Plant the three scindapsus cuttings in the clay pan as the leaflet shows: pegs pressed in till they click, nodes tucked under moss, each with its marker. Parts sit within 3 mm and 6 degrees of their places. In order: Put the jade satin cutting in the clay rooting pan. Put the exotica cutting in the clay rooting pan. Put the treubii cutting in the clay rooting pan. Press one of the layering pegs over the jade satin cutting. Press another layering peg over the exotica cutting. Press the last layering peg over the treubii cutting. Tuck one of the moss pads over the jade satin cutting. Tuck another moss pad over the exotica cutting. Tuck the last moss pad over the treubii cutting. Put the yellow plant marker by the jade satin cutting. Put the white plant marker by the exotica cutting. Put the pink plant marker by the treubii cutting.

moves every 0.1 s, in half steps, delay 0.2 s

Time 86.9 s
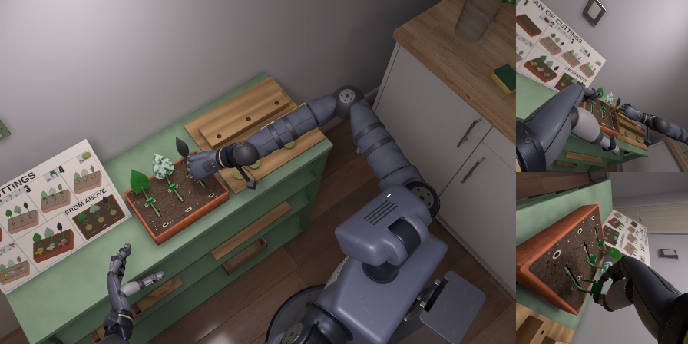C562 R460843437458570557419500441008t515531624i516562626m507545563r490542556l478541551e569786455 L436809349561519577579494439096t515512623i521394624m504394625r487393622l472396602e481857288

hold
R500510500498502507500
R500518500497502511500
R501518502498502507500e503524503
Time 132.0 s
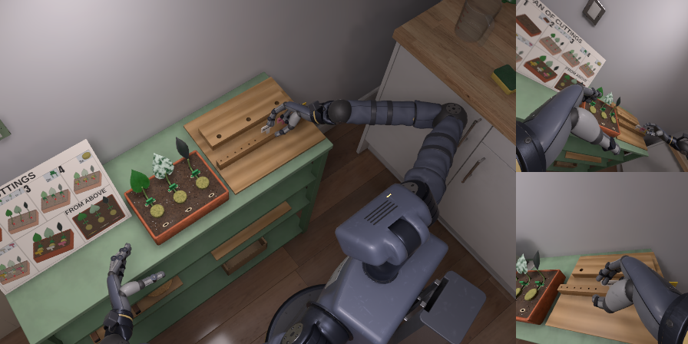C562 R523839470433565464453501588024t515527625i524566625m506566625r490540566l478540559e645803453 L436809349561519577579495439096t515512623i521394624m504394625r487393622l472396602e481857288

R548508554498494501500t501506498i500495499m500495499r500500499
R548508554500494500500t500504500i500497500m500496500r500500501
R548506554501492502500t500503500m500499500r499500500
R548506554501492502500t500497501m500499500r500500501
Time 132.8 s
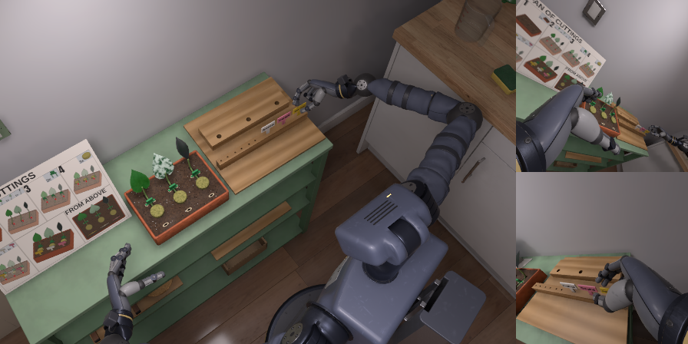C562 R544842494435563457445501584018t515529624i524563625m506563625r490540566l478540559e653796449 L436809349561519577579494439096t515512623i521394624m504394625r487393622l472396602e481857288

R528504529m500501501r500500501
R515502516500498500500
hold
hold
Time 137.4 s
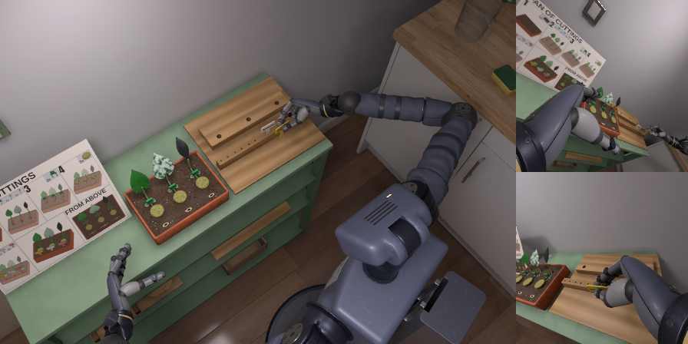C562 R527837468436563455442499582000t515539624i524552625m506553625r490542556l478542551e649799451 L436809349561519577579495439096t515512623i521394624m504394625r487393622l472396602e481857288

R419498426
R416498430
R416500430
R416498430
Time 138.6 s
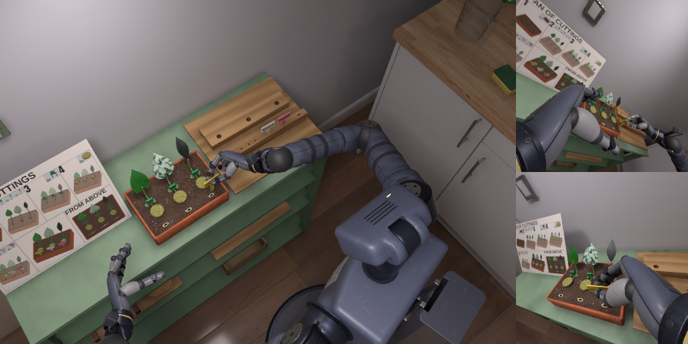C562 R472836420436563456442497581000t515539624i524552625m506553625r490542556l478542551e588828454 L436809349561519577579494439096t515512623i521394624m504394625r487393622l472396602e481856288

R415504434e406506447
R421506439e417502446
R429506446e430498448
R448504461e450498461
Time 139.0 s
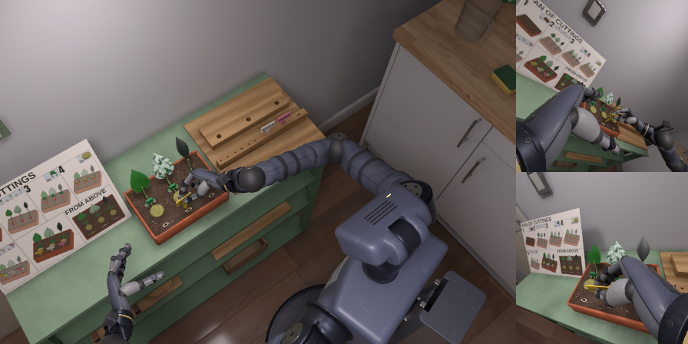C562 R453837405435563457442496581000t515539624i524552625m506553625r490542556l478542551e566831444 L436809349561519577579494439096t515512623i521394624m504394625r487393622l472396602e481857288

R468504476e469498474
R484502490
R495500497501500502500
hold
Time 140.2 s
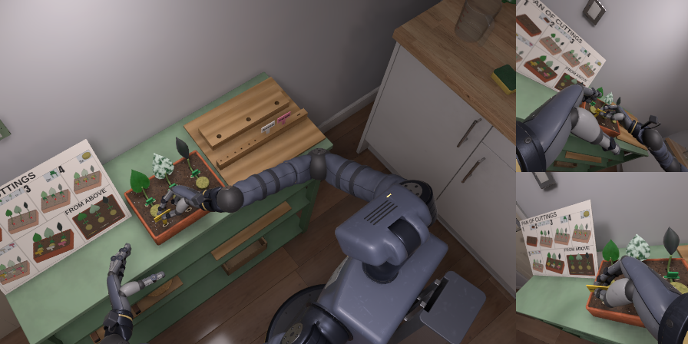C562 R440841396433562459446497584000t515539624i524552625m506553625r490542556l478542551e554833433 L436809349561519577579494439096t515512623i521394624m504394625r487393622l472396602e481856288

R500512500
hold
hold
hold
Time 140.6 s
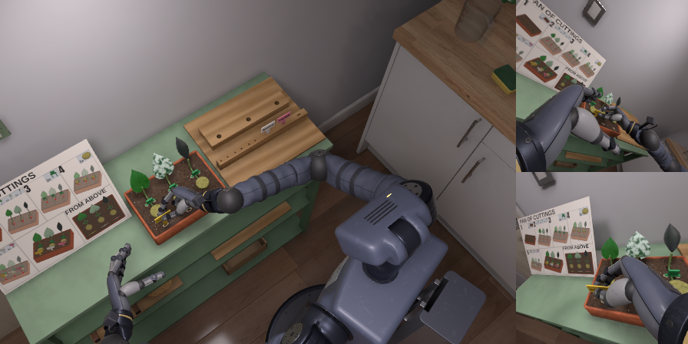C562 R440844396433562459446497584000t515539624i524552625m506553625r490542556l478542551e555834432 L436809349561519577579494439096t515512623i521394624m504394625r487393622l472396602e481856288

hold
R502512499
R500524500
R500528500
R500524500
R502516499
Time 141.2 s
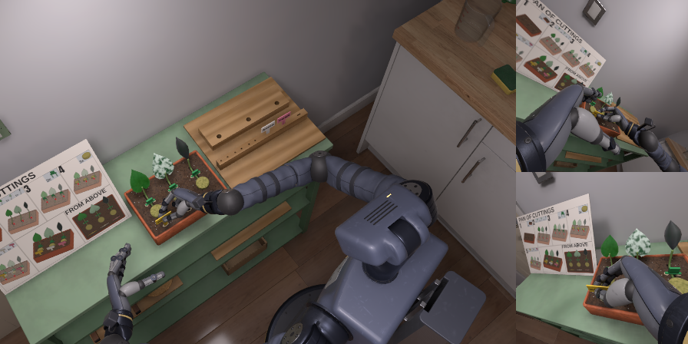C562 R440847396433562459446497584000t515539624i524552625m506553625r490542556l478542551e556836431 L436809349561519577579494439096t515512623i521394624m504394625r487393622l472396602e481856288

Rt501508497i499496498m499495498r500501500
R500500500t500503499i500499499m500498499
Rt500499500i500501500m500501500r500499500
Rt500498500i500502500m500503500r500499500
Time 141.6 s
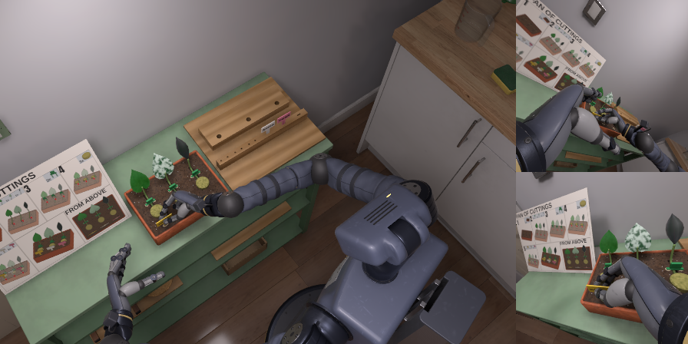C562 R440850396433562459446497584000t515539624i524552625m506553625r490542556l478542551e556837431 L436809349561519577579494439096t515512623i521394624m504394625r487393622l472396602e481856288

Rt500497500i500503500m500504500
Rt500496500i500504500m500504500
Rt500493500i500509500m500508500r500500503l500498504
Rt500495500r500499503l500499503
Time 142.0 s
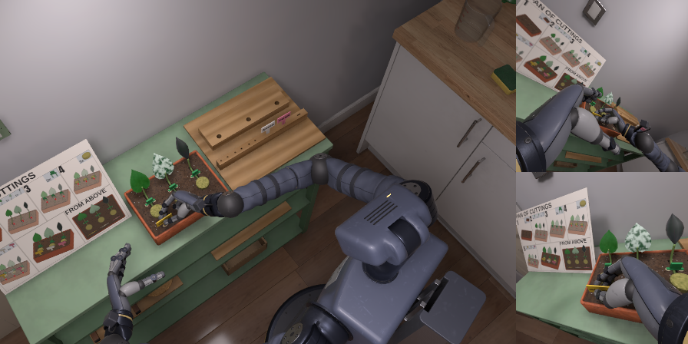C562 R440850396433562459446497584003t515537624i524554625m506555625r490541556l478542551e556837431 L436809349561519577579494439096t515512623i521394624m504394625r487393622l472396602e481856288

Rr500499507l501498506
hold
Rl500500503
Rr500500502l500500502
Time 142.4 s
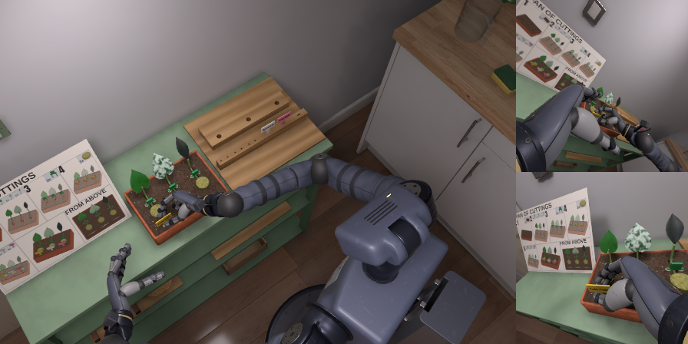C562 R440850396433562459446497584017t515531624i524563625m506563625r490541560l478540554e556837431 L436809349561519577579494439096t515512623i521394624m504394625r487393622l472396602e481856288

Rr500500502l500500502
Rr500500502
Rr500500502
R502498501
R511486507e505490515
R521474514
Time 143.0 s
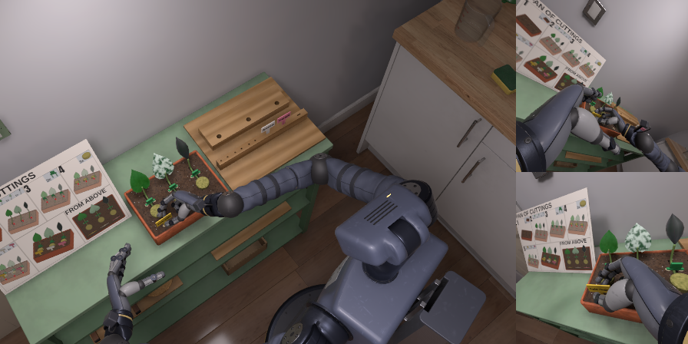C562 R440850396433562459446497584018t515530624i524563625m506563625r490540566l478540559e556837431 L436809349561519577579494439096t515512623i521394624m504394625r487393622l472396602e481856288

R530470524499500498500
R540474536501500496500
R554484554504500493500e548482548
R565492570506498492500e563478556
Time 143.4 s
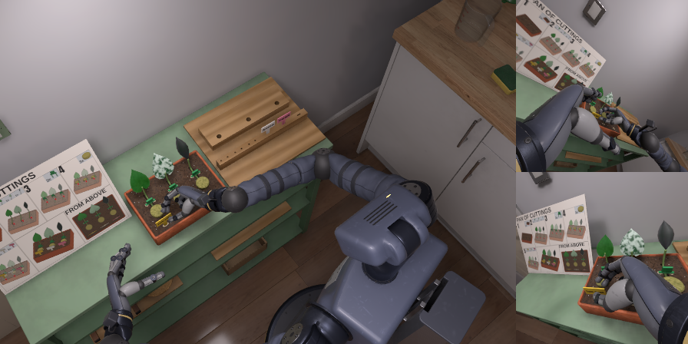C562 R444845399433562459446497584018t515530624i524563625m506563625r490540566l478540559e559835435 L436809349561519577579494439096t515512623i521394624m504394625r487393622l472396602e481857288

R571494576505498490500e572478557
R574496578505498490500e577476554
R573496580505498490500e580472549
R573494580505498490500e580468542
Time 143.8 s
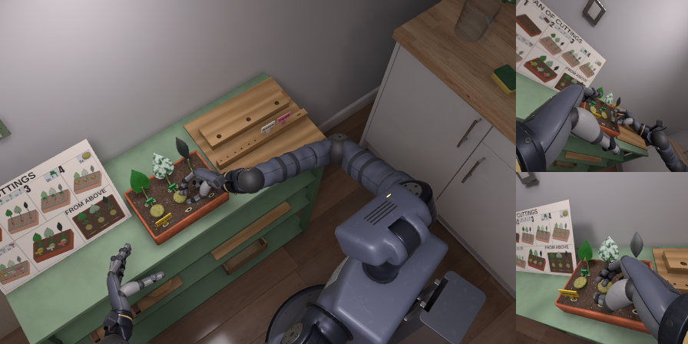C562 R458843413437568461446498584018t515530624i524563625m506563625r490540566l478540559e572831447 L436809349561519577579494439096t515512623i521394624m504394625r487393622l472396602e481857288

R575494580507498488500e583466537
R575496580507498488500e583466531
R573496580505498490500e583464525
R573496580505500490500e581464519
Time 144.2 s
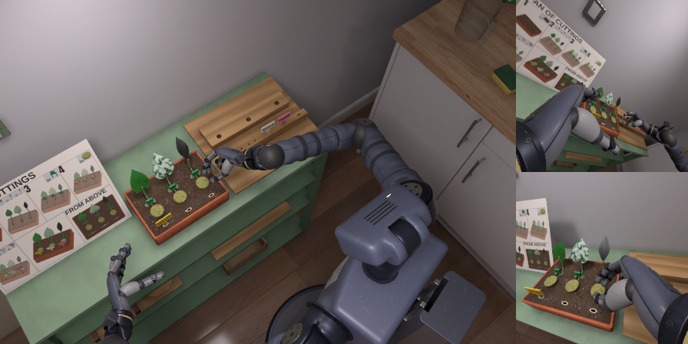C562 R474842431443574464445498583018t515530624i524563625m506563625r490540566l478540559e589825456 L436809349561519577579494439096t515512623i521394624m504394625r487393622l472396602e481856288

R575494580505500490500e579462513
R575496580507498488500
R573496580507498489500
R573496580505498490500
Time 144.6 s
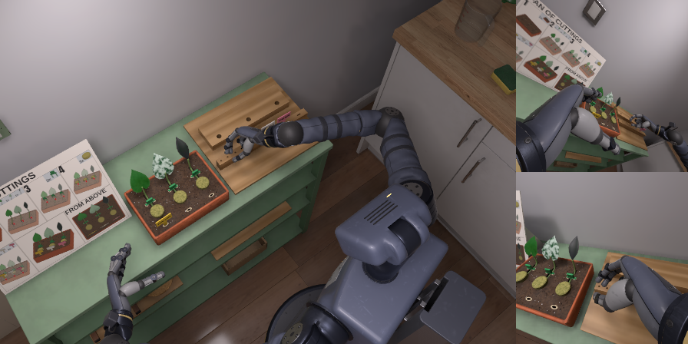C562 R493841450450580467444499583018t515530624i524563625m506563625r490540566l478540559e612815461 L436809349561519577579494439096t515512623i521394624m504394625r487393622l472396602e481856288

R575494580505500490500
R572494578505500490500
R568496573505498490500
R559498563505498490500
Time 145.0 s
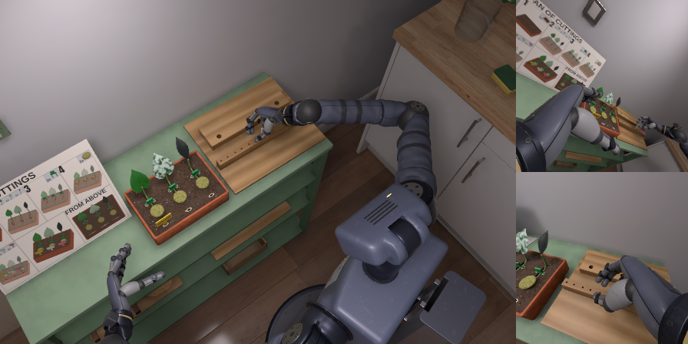C562 R509840468457585471443499582018t515530624i524563625m506563625r490540566l478540559e627808460 L436809349561519577579494439096t515512623i521394624m504394625r487393622l472396602e481856288

R544498547504500493500
R528498531503500495500
R513498515
R504500505
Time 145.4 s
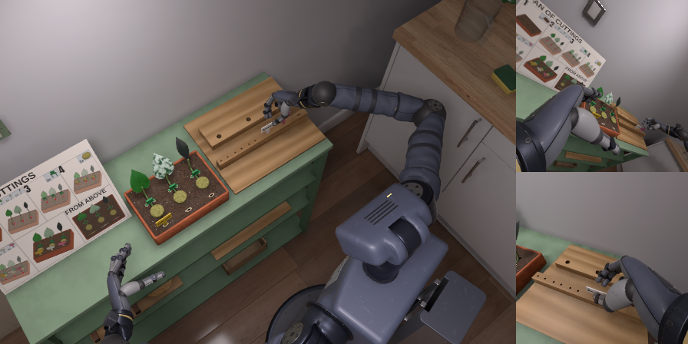C562 R521840480462588473443500582018t515530624i524563625m506563625r490540566l478540559e633805458 L436809349561519577579494439096t515512623i521394624m504394625r487393622l472396602e481856288

hold
hold
hold
R494512495
R487526491501500502500
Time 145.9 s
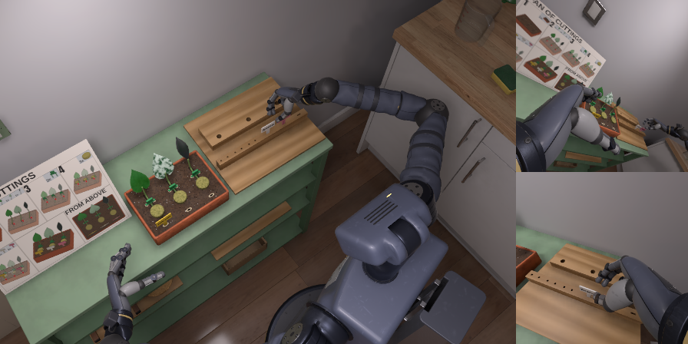C562 R522840482463589473443500582018t515530624i524563625m506563625r490540566l478540559e634805458 L436809349561519577579494439096t515512623i521394624m504394625r487393622l472396602e481856288

R484536490
R484536490
R487530491e490504503
R489524493
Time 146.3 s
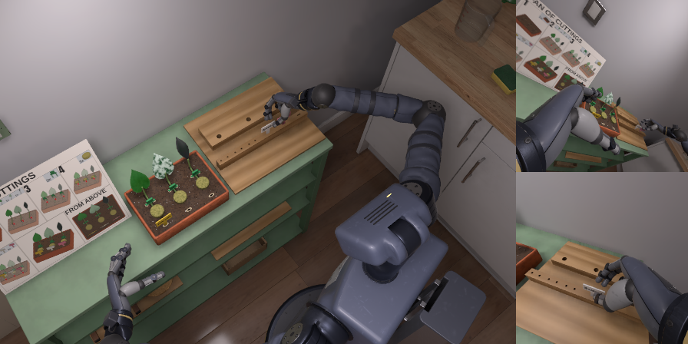C562 R520846480462589474442500582018t515530624i524563625m506563625r490540566l478540559e632807458 L436809349561519577579494439096t515512623i521394624m504394625r487393622l472396602e481856288

R494512495
hold
hold
Rt500503500i500496500m500497500
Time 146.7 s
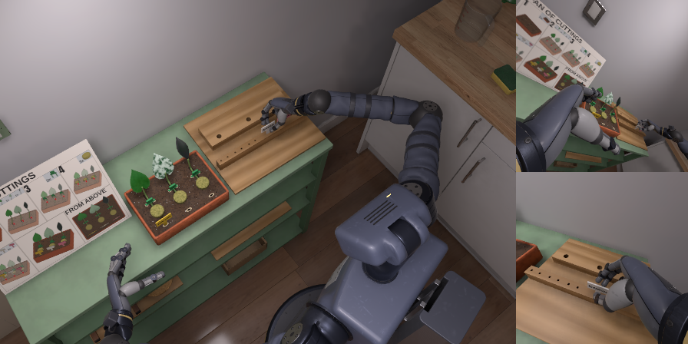C562 R518850479462589474442500582018t515530624i524563625m506563625r490540566l478540559e630808459 L436809349561519577579494439096t515512623i521394624m504394625r487393622l472396602e481857288

Rt500504500m500496500
Ri500495500m500496500
Rt500503500i500495500m500496500
Rt500503500i500495500m500496500
Ri500495500m500496500
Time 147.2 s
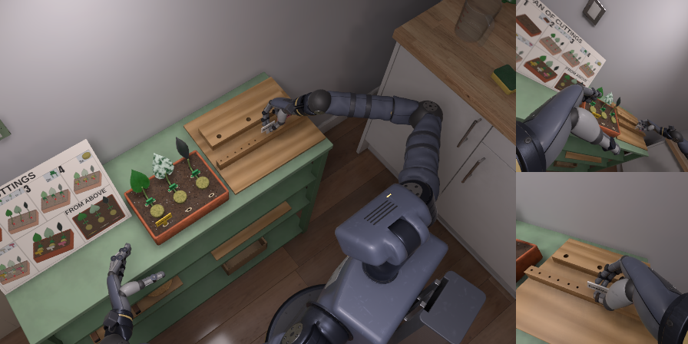C562 R518850479462589474443500582011t515534624i524560625m506560625r490540566l478540559e631808459 L436809349561519577579494439096t515512623i521394624m504394625r487393622l472396602e481857288

Rt500503500i500495500m500496500
Rt500503500i500495500m500496500
Rt500503500m500496500
Rt500501499i499498499m500500499
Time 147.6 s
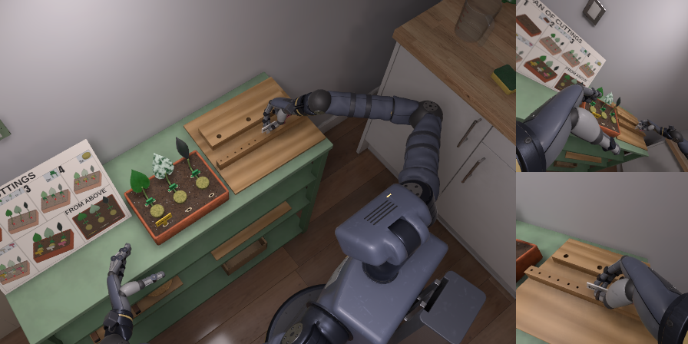C562 R518850479462589474443500582002t515537624i524553626m506555625r490540566l478540559e631808459 L436809349561519577579494439096t515512623i521394624m504394625r487393622l472396602e481857288

Rt500506497i499497498m500498498r500500498l501500499
Rt501511496i498495498m500497498r500500497l501500497
Rt501512496m500495498
Ri498495498r500500497
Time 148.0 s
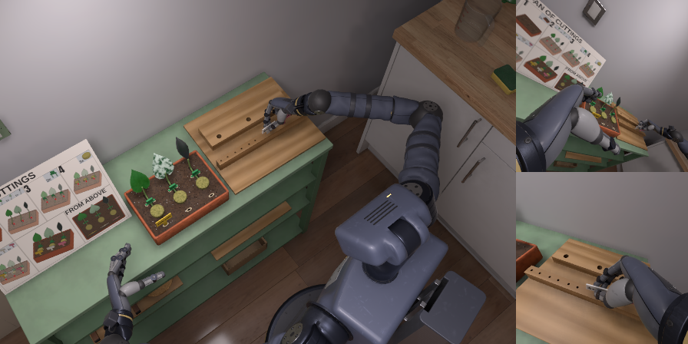C562 R518850479462589474443500582000t515538623i524552625m506554624r490540565l479540559e631808459 L436809349561519577579494439096t515512623i521394624m504394625r487393622l472396602e481857288

Ri499494498r500500497l500500498
Rl501500498
Rr500500497l501501498
R500496500l500501498
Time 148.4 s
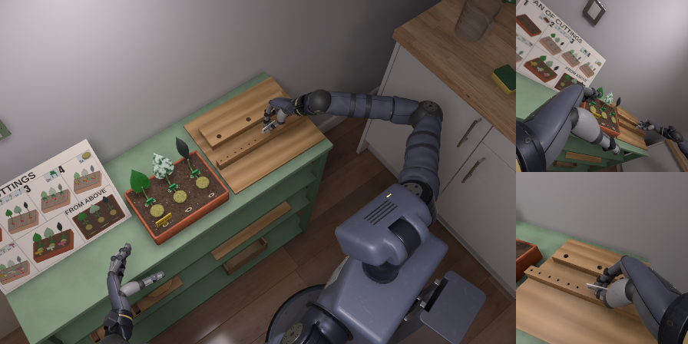C562 R518850479462589474443500582000t515539623i524552625m507553625r490540562l479540555e631808459 L436809349561519577579494439096t515512623i521394624m504394625r487393622l472396602e481857288

R500482500
R500464500r500501497l500500498
R498452494
R491450484t502511497l500501498
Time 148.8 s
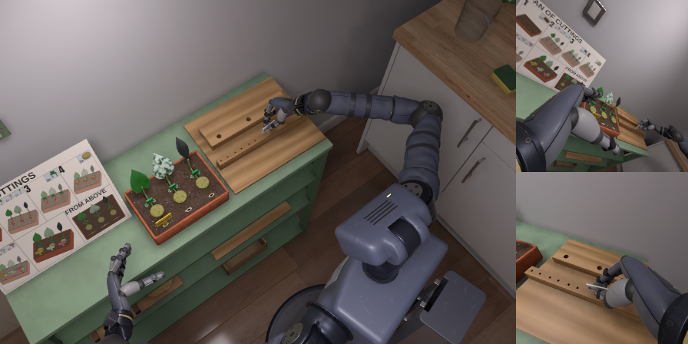C562 R518849479462589474443500582000t515539623i524551626m507553625r490540559l479541553e630807459 L436809349561519577579494439096t515512623i521394624m504394625r487393622l472396602e481857288

R475462460500502500500
R460476431r500501499
R451486415501502502500
R446490412
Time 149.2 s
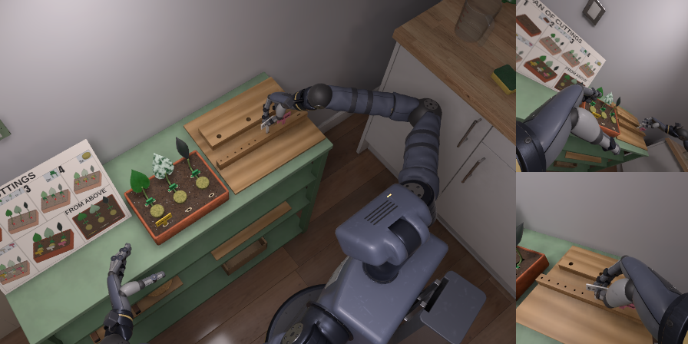C562 R515839475462589474443500582000t515539624i524551626m507553625r490541557l478541551e628806460 L436809349561519577579495439096t515512623i521394624m504394625r487393622l472396602e481857288

R441490411501502502500i498494497m499494497r499502499
R438492414e418514506
R433496416501502502500e404512500
R431498417e402518494
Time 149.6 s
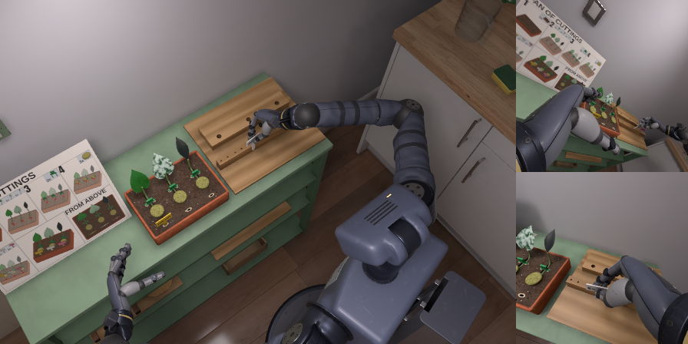C562 R504836456461588475444499583000t515539624i524551626m507554625r490542556l478542551e615810462 L436809349561519577579494439096t515512623i521394624m504394625r487393622l472396602e481857288

R431500419502502501500e398516487
R432500420502504501500e398512481
R428500422e396510473
R426502422501502502500e400512466
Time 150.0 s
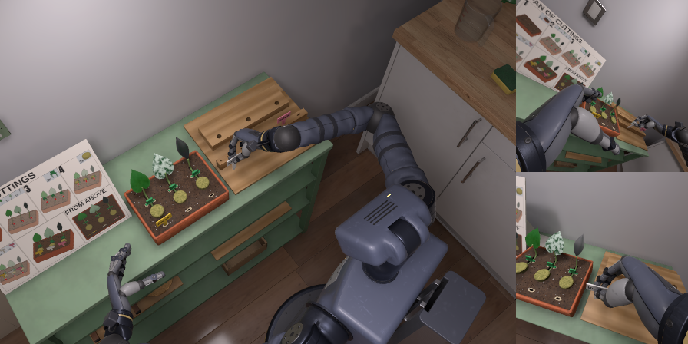C562 R487836436459588477446497584000t515539624i524552625m506553625r490543556l478542551e588814459 L436809349561519577579494439096t515512623i521394624m504394625r487393622l472396602e481857288

R425504425e402508459
R424506429501502502500e406502453
R428508436e416502452
R437508446501502502500e429502453
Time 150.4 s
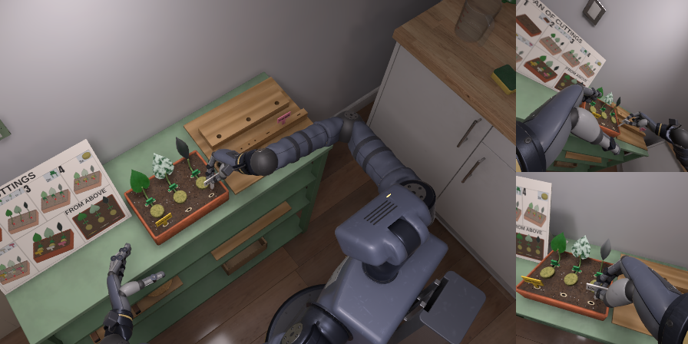C562 R472836421458588478447496585000t515539624i524552625m506553625r490543556l478542551e572815453 L436809349561519577579494439096t515512623i521394624m504394625r487393622l472396602e481857288

R453506462e449500463
R470502476501502502500
R486500490
hold
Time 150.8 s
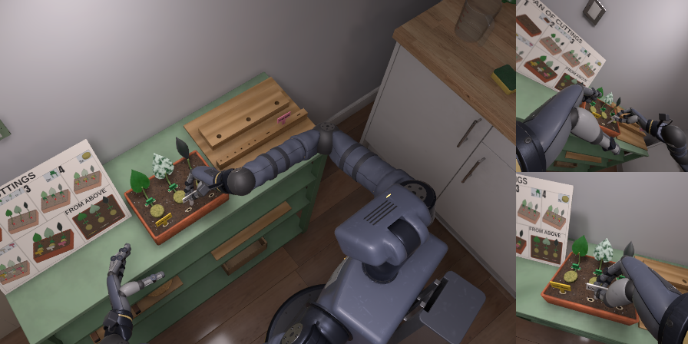C562 R458838409457588479449496586000t515539624i524552625m506553625r490543556l478542551e555816443 L436809349561519577579494439096t515512623i521394624m504394625r487393622l472396602e481857288

R500500500
hold
hold
hold
R500508500501500496500
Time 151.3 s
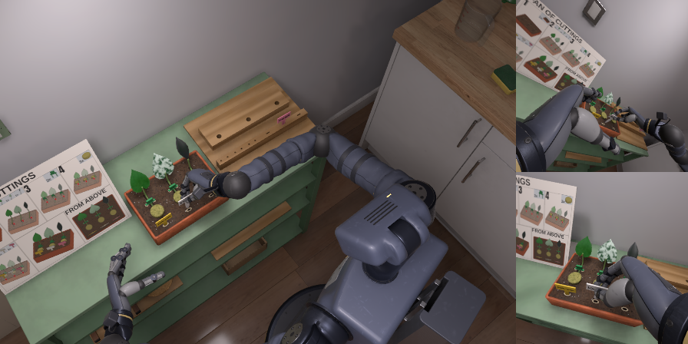C562 R456838408457588479449495586000t515539624i524552625m506553625r490543556l478542551e555816442 L436809349561519577579494439096t515512623i521394624m504394625r487393622l472396602e481857288

R500516500500500494500
R498514501
R501510502
R501510502
R500514500
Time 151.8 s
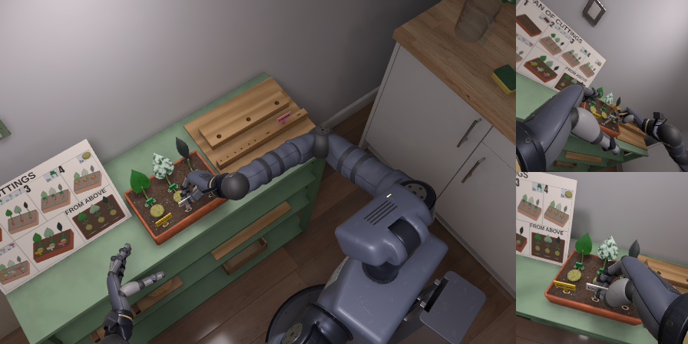C562 R456841408459589479449497586000t515539624i524552625m506553625r490543556l478542551e554816442 L436809349561519577579494439096t515512623i521394624m504394625r487393622l472396602e481857288

R500512500
hold
hold
hold
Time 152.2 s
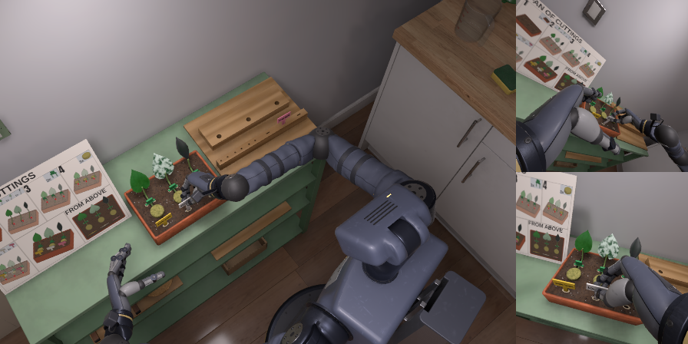C562 R456843408459589479449497586000t515539624i524552625m506553625r490543556l478542551e554818442 L436809349561519577579494439096t515512623i521394624m504394625r487393622l472396602e481857288

hold
R500512500
R500524500499502498500
R502528499
R502524499
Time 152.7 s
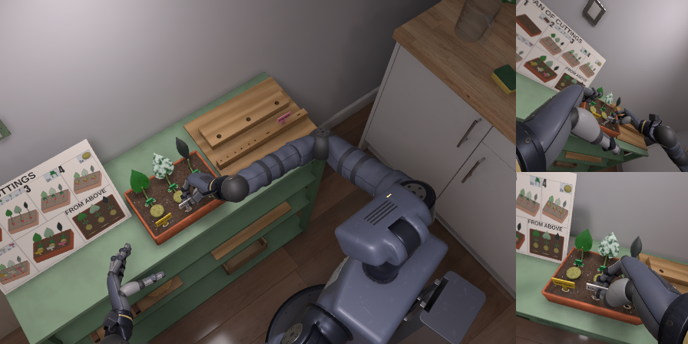C562 R456845408459589479449497586000t515539624i524552625m506553625r490543556l478542551e555818442 L436809349561519577579494439096t515512623i521394624m504394625r487393622l472396602e481857288

R500516500
Rt501508497i499496498m499496498
Rt500503499i500499499m500499499
Rt500499500i500501500m500501500
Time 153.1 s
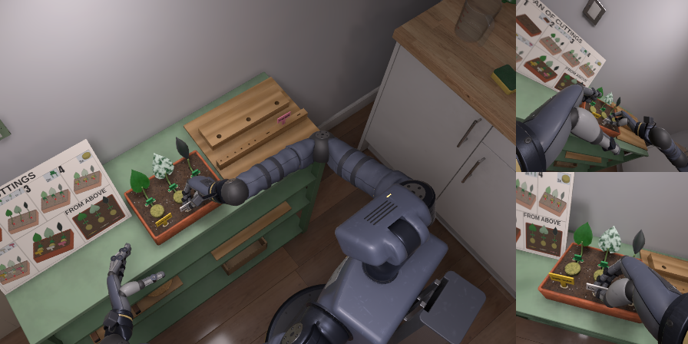C562 R456849408460589479449497586000t515539624i524552625m506553625r490543556l478542551e555821441 L436809349561519577579494439096t515512623i521394624m504394625r487393622l472396602e481857288

Rt500498500i500502500m500502500
Rt500496500i500503500m500503500
Rt500496500i500504500m500504500
Rt500493500i500509500m500508500r500498504l500498504
Rt500495500r500499503l500499503
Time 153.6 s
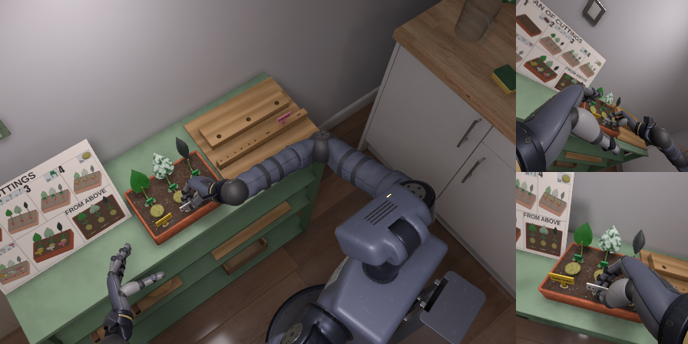C562 R456849408460589479449497586004t515536624i524555625m506556625r490543556l478542551e555821441 L436809349561519577579494439096t515512623i521394624m504394625r487393622l472396602e481857288

Rr500498507l501498506
Rr500500504l501499504
Rr500500504l500500503
Rr500500502l500500502
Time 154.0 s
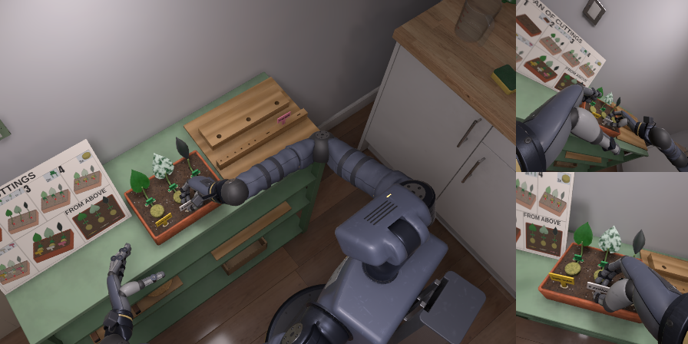C562 R456849408460589479449497586017t515531624i524563625m506563625r490541561l478540556e555821441 L436809349561519577579494439096t515512623i521394624m504394625r487393622l472396602e481857288

Rr500500502
hold
Rr500500502l501500501
R502496501r500499501
R507484502
R512470507r500499501e506482513
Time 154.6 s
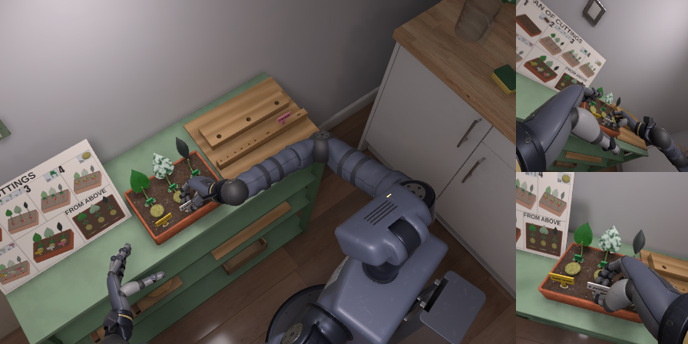C562 R456849408460589479449497586018t515530624i524563625m506563625r490541565l478539559e555821441 L436809349561519577579494439096t515512623i521394624m504394625r487393622l472396602e481857288

R519464513499500502500e515480521
R526468523
R544480543497498503500
R561492563494498506500
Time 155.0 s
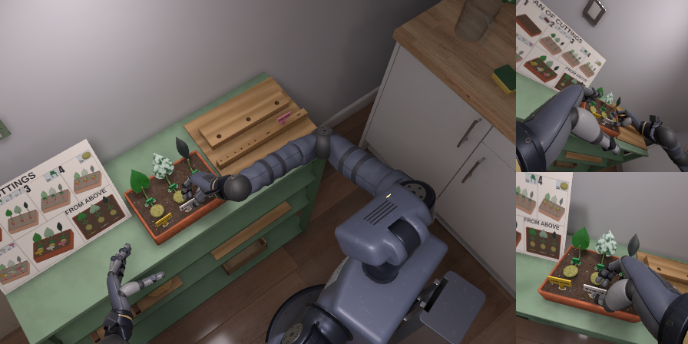C562 R459844409459589479450497586018t515530624i524563625m506563625r490540566l479539559e557818443 L436809349561518577579494439096t515512623i521394624m504394625r487393622l472396602e481857288

R571500575492498509500e602506553
R571500576494498508500e611502550
R571500576494496508500e612500539
R573502576492496509500e618496531
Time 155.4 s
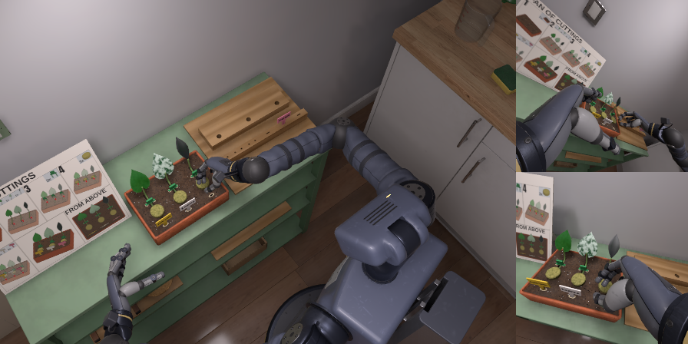C562 R471841422455586475449498586018t515530624i524563625m506563625r490540566l479539559e573819453 L436809349561519577579494439096t515512623i521394624m504394625r487393622l472396602e481857288

R573498576492498509500e618492523
R574498578494498508500e615484515
R574500578494498508500e617478508
R571500576492498509500e611474500
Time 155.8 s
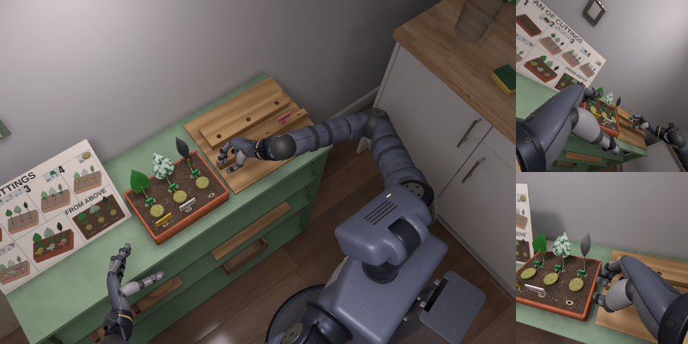C562 R488841440450581470447499585018t515530624i524563625m506563625r490540566l479539559e604817460 L436809349561519577579494439096t515512623i521394624m504394625r487393622l472396602e481857288

R571500576492498509500e605468493
R572500578494498508500
R574500578494498508500
R573500576492496509500
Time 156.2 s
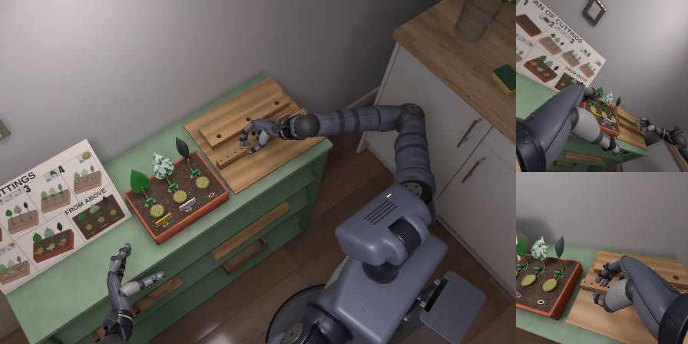C562 R504841457445576465446500584018t515530624i524563625m506563625r490540566l479539559e627810459 L436809349561519577579494439096t515512623i521394624m504394625r487393622l472396602e481857288

R571500576493496511500
R571500576494498508500
R574500578494498508500
R571500576494498508500
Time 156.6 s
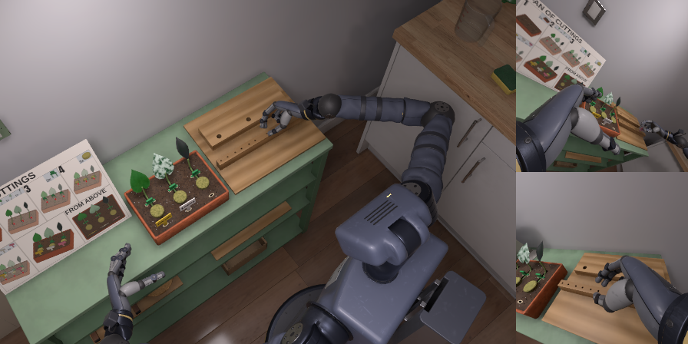C562 R520841474441570460444500583018t515530624i524563625m506563625r490540566l479539559e642803455 L436809349561519577579494439096t515512623i521394624m504394625r487393622l472396602e481857288

R565502568494498508500
R553506557494498508500
R537512539
R521516521497498503500
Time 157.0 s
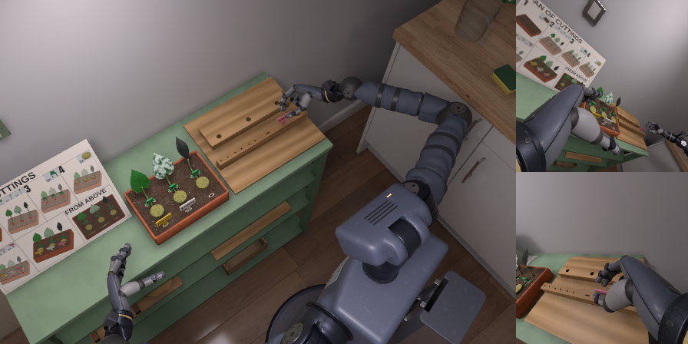C562 R535841489437565456443500582018t515530624i524563625m506563625r490540566l479539559e649800451 L436809349561519577579495439096t515512623i521394624m504394625r487393622l472396602e481857288

R509512508499498502500
hold
hold
hold
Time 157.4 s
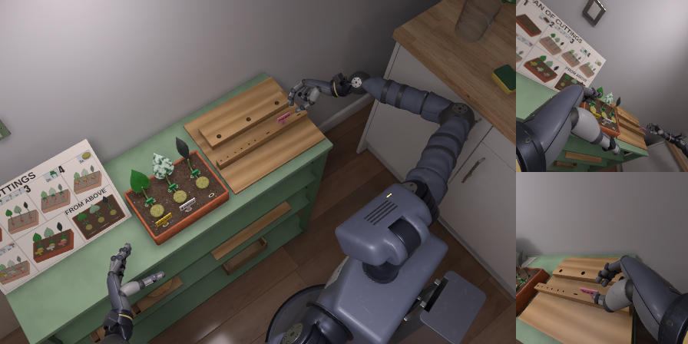C562 R539843494436562455442500582018t515530624i524563625m506563625r490540566l479539559e649800451 L436809349561519577579494439096t515512623i521394624m504394625r487393622l472396602e481857288

hold
R489510493
R479518486
R474524483500502500500
R474524483500502500500
